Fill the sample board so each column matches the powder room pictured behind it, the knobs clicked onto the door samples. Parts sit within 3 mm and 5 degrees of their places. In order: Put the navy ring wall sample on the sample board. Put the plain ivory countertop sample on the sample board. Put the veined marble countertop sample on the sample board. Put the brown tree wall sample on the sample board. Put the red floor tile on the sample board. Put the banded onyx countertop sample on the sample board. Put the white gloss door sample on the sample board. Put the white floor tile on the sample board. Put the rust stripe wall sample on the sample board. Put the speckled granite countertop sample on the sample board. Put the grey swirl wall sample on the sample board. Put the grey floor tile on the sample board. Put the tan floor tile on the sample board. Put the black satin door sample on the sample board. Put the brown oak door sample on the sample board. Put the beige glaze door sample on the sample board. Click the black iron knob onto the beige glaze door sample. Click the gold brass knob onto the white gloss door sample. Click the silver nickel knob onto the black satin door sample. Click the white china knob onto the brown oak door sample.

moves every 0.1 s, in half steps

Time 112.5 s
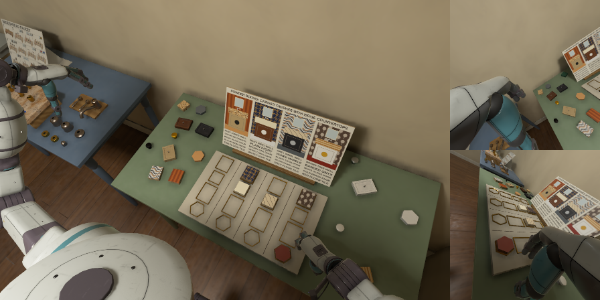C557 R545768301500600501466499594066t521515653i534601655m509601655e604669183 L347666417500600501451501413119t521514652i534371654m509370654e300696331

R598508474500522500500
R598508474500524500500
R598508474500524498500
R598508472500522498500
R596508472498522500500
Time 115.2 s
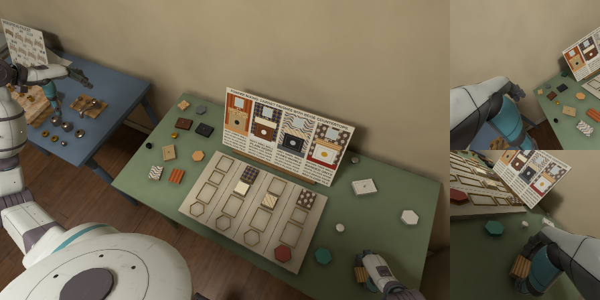C557 R590779289500600501500499600048t521524653i534591655m509591655e597661168 L347666417500600501451501413119t521514652i534371654m509370654e300696331

Rt500499500i500499500m500499500
Rt501511498i499494499m500494498
R500498500t502523494i499487497m499487495
R500486500500498500500t503533491i498483496m499484494
R497470504
R487460514500492500500t503534491i498482496m499482495
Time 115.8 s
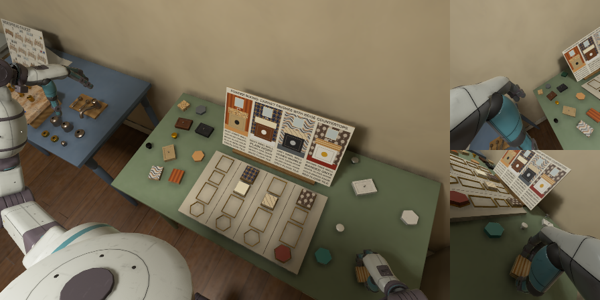C557 R590776289500600501500499600044t521525653i533590655m509590654e597660167 L347666417500600501451501413119t521514652i534371654m509370654e300696331

R475456528500484500500
R460466544500476500500
R450480558500468500500
R444492566500464500500t503532491i499484496m500484495
R442496569500464502500t503531492m500485495e530528572
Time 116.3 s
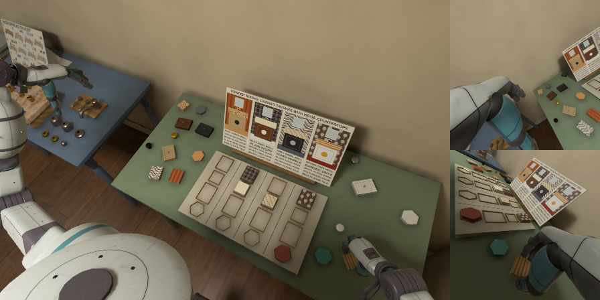C557 R579768301501600501476499597044t521525653i534589655m509589655e601664175 L347666417500600501451501413119t521514652i534371654m509370654e300696331

R440498569500462502500t503530492e531524580
R437496573500460500500
R437500571500462500500t502529493i498485497
R442500569500462500500
R440498569500462502500
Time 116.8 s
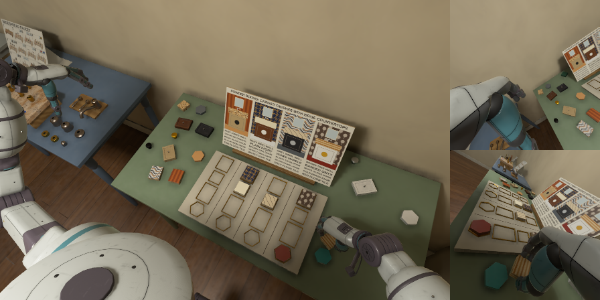C557 R563769319501600501444500583044t521525653i534589655m509589655e607672198 L347666417500600501451500413119t521514652i534371654m509370654e300696331

R440496569500462502500
R440498567500464500500e509520601
R442498567502464500500t502528493i499486497m499486496e505518602
R445498564502466500500e500518595
R450500555500470500500
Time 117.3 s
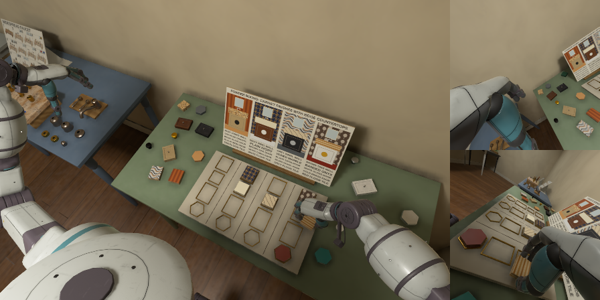C557 R546768337500600501419499559044t521525653i534589655m509589655e609678224 L347666417500600501451500413119t521514652i534371654m509370654e300696331

R462498542500476500500
R475500528500484500500
R487498514t502527494
hold
hold
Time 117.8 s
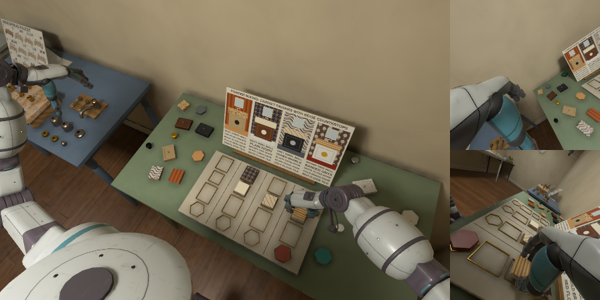C557 R540768344500600501413500549044t521525653i534589655m509589655e608680235 L347666417500600501451501413119t521514652i534371654m509370654e300696331

hold
R500506500498498502500
R500512502
R500518502498500502500
R500520500
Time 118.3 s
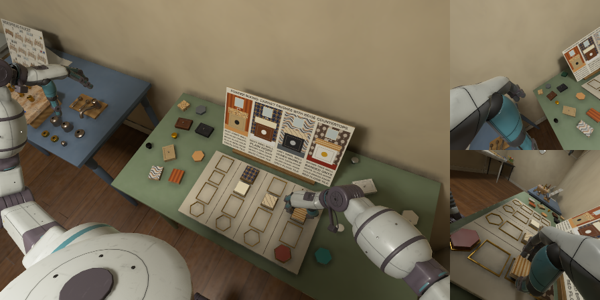C557 R540770344499600500412499548044t521525653i534589655m509589655e608682236 L347666417500600501451501413119t521514652i534371654m509370654e300696331

R500518500
R500514500
R500510500
R500508500
R500504500
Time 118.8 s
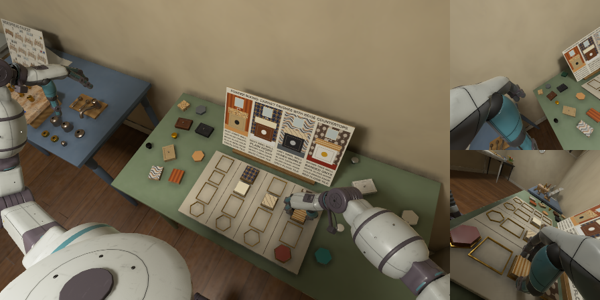C557 R540774344499600500412499548044t521525653i534589655m509589655e607684237 L347666417500600501451501413119t521514652i534371654m509370654e300696331

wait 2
Rt501514498i499493499m500493498
Rt501500500i500499500m500499500
R500500500t500499500i500501500m500501500
hold
Rt500500499i500501500m500501500
Ri500501500m500501500
Rt500496500i500505500m500505500
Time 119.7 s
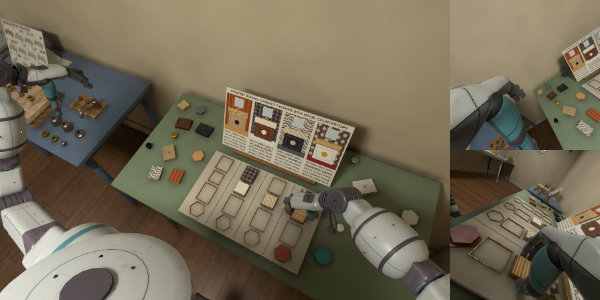C557 R540774344499600500412499548050t521522653i534592655m509592655e607684237 L347666417500600501451501413119t521514652i534371654m509370654e300696331

R500496500t500493500i500508499m500509499
R500484500t500491500i500510499m500510499e504486503
R500472500t500491500i500510500m500510500
R506468501498502500500m500506500
R514474500498504500500t500497500
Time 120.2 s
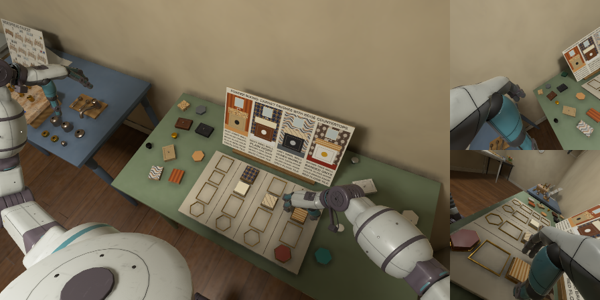C557 R541769344499600499413500549074t521511653i534605655m509605654e608681236 L346666417500600501451501413119t521514652i534371654m509370654e300696331

R530482501500510500500
R551492498500516500500
R573498498500524500500
R587504498502528500500e503488456
R597504500502532498500e503486458
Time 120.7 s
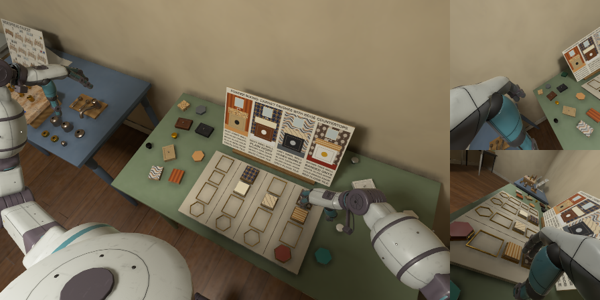C557 R559767344499600500424499565075t521510653i534605655m509605654e609678228 L347666417500600501451501413119t521514652i534371654m509370654e300697331

R601504501500532498500e502488462
R601508505500534498500e501492470
R599506513500534498500e501494480
R597504526500534498500e501496494
R591504538500534500500e500498510
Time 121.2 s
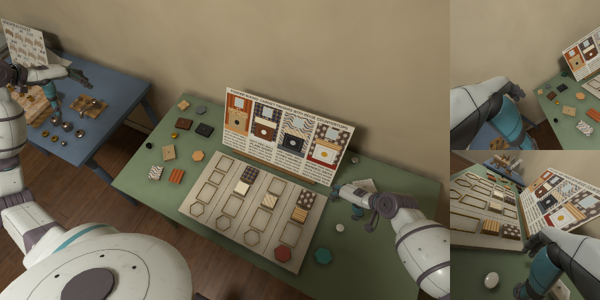C557 R585769348499600500448500585075t521510653i534605655m509605654e610676221 L347666417500600501451501413119t521514652i534371654m509370654e300697331

R584500555502536498500e499498528
R577502564500536498500e499502542
R569502570500534498500e499504553
R565502572500532498500e497504556
R556504566503528496500e495502554
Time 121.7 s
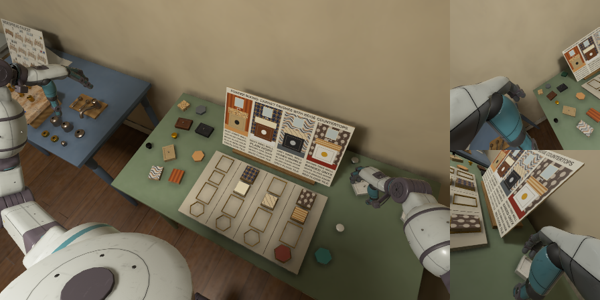C557 R605769366498600500477500597075t521510653i534605655m509605654e609677233 L347666417500600501451501413119t521514652i534371654m509370654e300696331

R546508554503522496500
R529518533500514498500
R517518521500508498500
R507512509
hold
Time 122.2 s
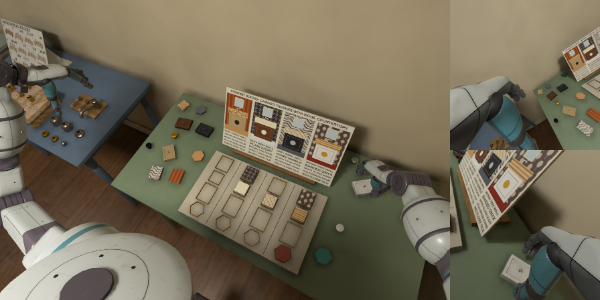C557 R610773372499600500486500599075t521510653i534605655m509605654e608679241 L347666417500600501451501413119t521514652i534371654m509370654e300696331

hold
hold
R500512502500502500500
R500524502
R500530502500500498500
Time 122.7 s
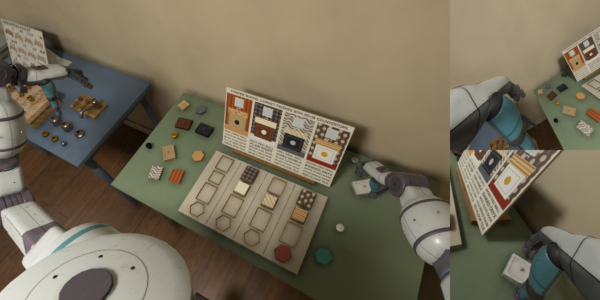C557 R610776373499600500487500599075t521510653i534605655m509605654e607680242 L347666417500600501451501413119t521514652i534371654m509370654e300696331

R500524500502500498500
R498516500
hold
hold
hold
R500502500t500503500i499498500m500498500
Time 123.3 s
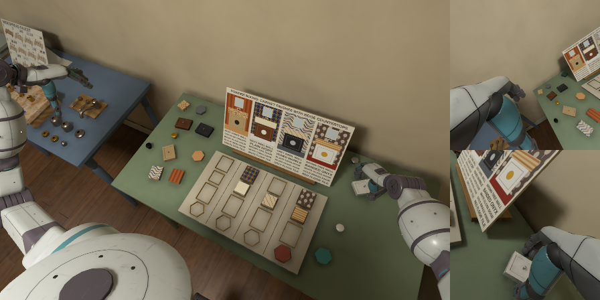C557 R610778373500600501487499599075t521510653i534605655m509605654e607682242 L347666417500600501451501413119t521514652i534371654m509370654e300696331

Rt500507500i499495500m500495500
Rt500510500i500492500m500492500
Rt500511500i500490500m500490500
R500500500t500511500i500489500m500489500
Rt500501500i500499500m500499500
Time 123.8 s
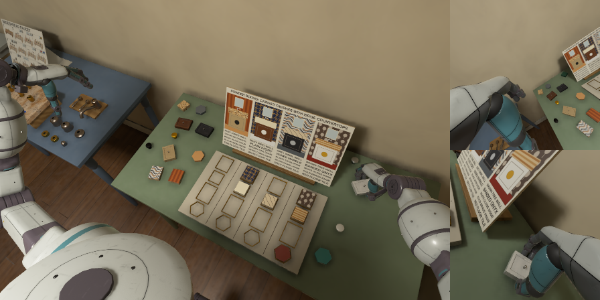C557 R610779373500600501487499599055t521520653i534595655m509595655e607682242 L347666417500600501451501413119t521514652i534371654m509370654e300696331

Rt501513498i499495499m500495498
R500498500t502527495i499489498m499490497
R500486500t503533492i499485497m499486496
R500470500t503531493m499486496e505480495
R498448498t503533492i499481497m499482496e508470489
R495430495e509466481
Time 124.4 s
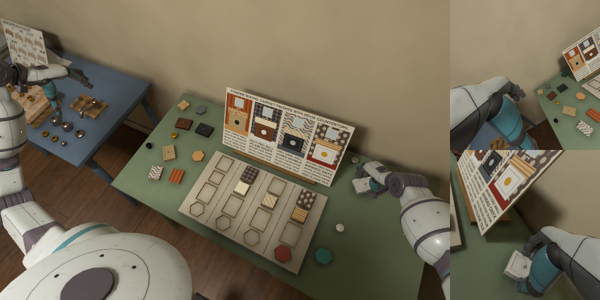C557 R610773373500600501487499599052t521523653i534595655m509595654e608678241 L347666417500600501451501413119t521514652i534371654m509370654e300696331

R482418489e509462471
R469418479e509460461
R453436468t503532492i498484496m500484495e507466457
R436460457t503531493i498484497m500485496
R423480451498496500500t502530493i498485497
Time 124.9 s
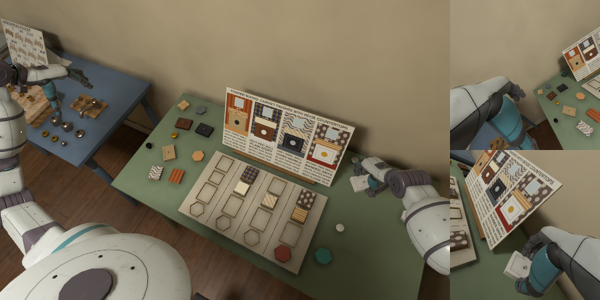C557 R600755366500600501487499599052t521522653i534594654m509594655e610669230 L347666417500600501451501413119t521514652i534371654m509370654e300696331

R416494445500492502500m499486496
R410500444500486502500t502529493
R410500446500480502500e500496465
R413500451498472502500e500492476
R417500454498466502500e501494482
